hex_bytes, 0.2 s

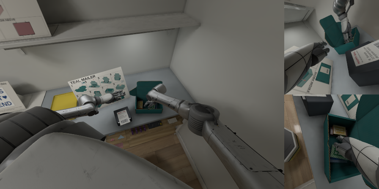R 115 771 449, 40 88 -26, -72 48 50, 39, tips 30 105 101, 29 155 104, 6 165 111, -19 153 110. L -218 715 471, 27 94 21, -74 34 -58, 37, tips 30 -105 101, 28 -155 104, 5 -162 115, -19 -157 105. Base. Head 28 52. Camera 818, 0 79 62, 100 0 0

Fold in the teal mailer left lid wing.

80480784E800800800C3D8008008008008008007F58107F78008008007846AE87D7F77D97A6A39800800800800800800800800800800800800800800800800800
